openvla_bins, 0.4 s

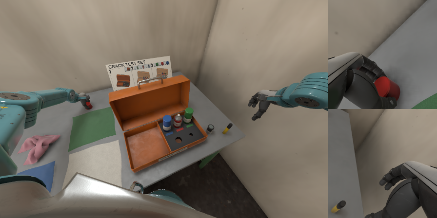R 395 7 482, 0 66 75, 36 -70 61, 66, tips 15 6 124, 21 87 126, 4 88 125. L -540 -26 778, -1 65 76, 41 70 -59, 35, tips 15 -21 124, 21 -71 125, 4 -71 125. Base. Head 14 49. Camera 1409, 0 -66 -75

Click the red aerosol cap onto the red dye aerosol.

128 128 128 128 128 128 178 128 128 128 128 128 128 128 128 128 128 114 113 128 128 128 54 128 127 128 128 128 128 128 128 128 128 128 128 128 128
